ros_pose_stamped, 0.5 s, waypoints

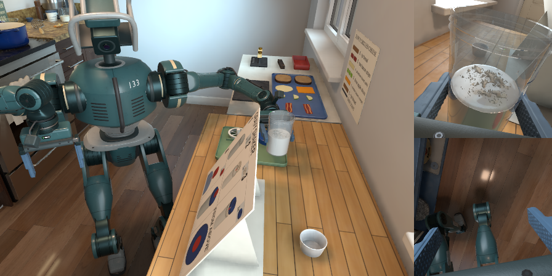R 367 -198 155, 0 0 -100, 0 -100 0, 110. L 406 475 126, 93 -30 -22, -31 -95 -2, 77. Base. Camera 1122 -63 643, -80 31 -52, 36 93 1
right_pose: {position: {x: 0.3667, y: -0.1977, z: 0.1553}, orientation: {x: 1.000, y: 0.000, z: 0.000, w: 0.000}}
right_gripper: {position: 0.1100}
left_pose: {position: {x: 0.4060, y: 0.4745, z: 0.1256}, orientation: {x: 0.770, y: -0.126, z: 0.618, w: 0.091}}
left_gripper: {position: 0.0766}
base: {forward: 0.0000, left: 0.0000, turn_left: 0.000}

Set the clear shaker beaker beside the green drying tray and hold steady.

right_pose: {position: {x: 0.3666, y: -0.1978, z: 0.1556}, orientation: {x: 1.000, y: 0.000, z: 0.000, w: 0.000}}
left_pose: {position: {x: 0.4041, y: 0.4594, z: 0.1277}, orientation: {x: 0.768, y: -0.131, z: 0.619, w: 0.099}}
left_gripper: {position: 0.0668}
base: {forward: -0.0002, left: 0.0001, turn_left: 0.000}
